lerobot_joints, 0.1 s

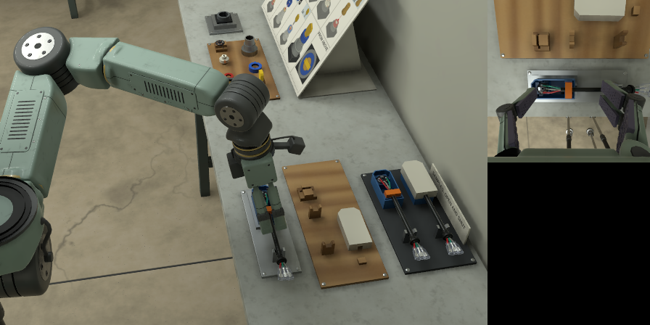R joints -84 106 79 120 77 83 -38, 648 143 49, 19 0 -98, -1 -100 0, 104. Torso joints 553. Camera 456 -633 909, 14 71 -69, 98 -19 0
{"j1.pos": -83.7, "j2.pos": 106.0, "j3.pos": 79.1, "j4.pos": 120.0, "j5.pos": 77.4, "j6.pos": 82.6, "j7.pos": -37.9, "grip.pos": 87, "t1.pos": 553.4}

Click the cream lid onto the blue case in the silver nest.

{"j1.pos": -83.7, "j2.pos": 106.2, "j3.pos": 78.8, "j4.pos": 119.8, "j5.pos": 77.1, "j6.pos": 82.8, "j7.pos": -37.8, "grip.pos": 87, "t1.pos": 553.4}
